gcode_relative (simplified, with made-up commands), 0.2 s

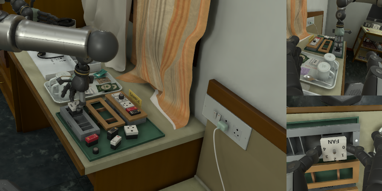R 364 -280 85, -12 13 -98, 32 94 9, 42, tips 0 -31 144, 23 78 145, 0 29 146, -23 78 145. L 511 107 284, -19 -98 -7, -98 18 10, 126, tips 0 76 145, 23 -74 147, 0 -74 147, -23 -74 147. Camera -506 -1253 927, 69 50 -52, 62 -78 8

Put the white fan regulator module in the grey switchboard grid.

T1 G91 G1 X0.1 Y0.1 Z-4.9 A0.0 B0.0 C0.0 S26.9
